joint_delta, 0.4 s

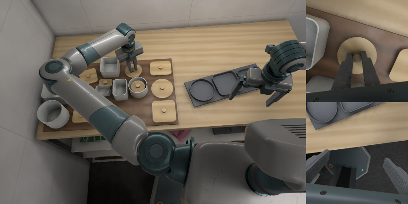R joints 98 23 -75 133 -72 98 -69, 382 -59 224, 0 0 -100, 0 -100 0, 128. L joints 92 69 -104 100 89 -78 71, 558 487 31, 0 0 -100, 64 -77 0, 20. Torso joints 695. Base. Camera -28 209 922, 42 13 -90, 22 -97 -4

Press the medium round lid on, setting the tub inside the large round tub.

R501500501500501500500500 L561512508524529441508480 B500500500
